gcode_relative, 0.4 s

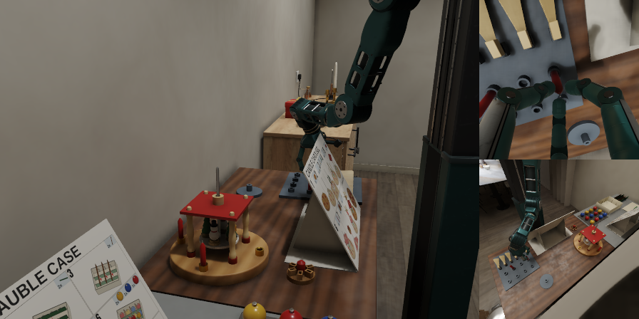R 251 -329 94, 5 13 -99, 80 59 12, 17, tips 0 -15 153, 15 9 153, -15 9 153. Base. Camera 341 1203 612, 11 -95 -29, -99 -11 -1

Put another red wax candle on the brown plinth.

G91 G1 X-0.2 Y0.1 Z-17.2 A-0.4 B0.0 C0.0 S0.0
M100 (thumb) 0.0 3.7 -2.6
M100 (index) -3.8 -2.1 -3.0
M100 (middle) 4.0 -2.2 -3.2
